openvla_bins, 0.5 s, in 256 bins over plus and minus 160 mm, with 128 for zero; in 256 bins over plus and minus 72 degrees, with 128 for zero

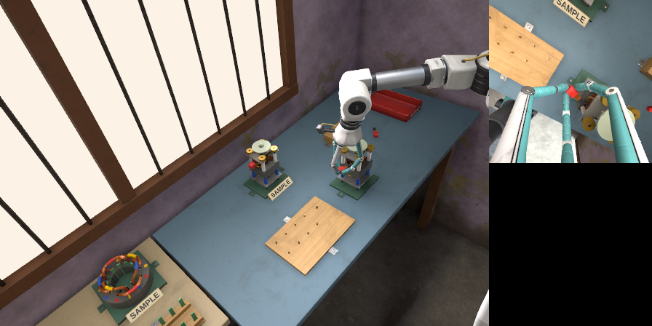R 320 22 1181, 6 67 74, 68 -57 46, 14, tips 0 -11 199, 12 9 199, -14 -4 198. Base. Camera 1004, -15 -72 -68

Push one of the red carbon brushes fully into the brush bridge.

124 131 125 128 128 128 0 128 122 131 129 123 129 128 128 128 128 128 128
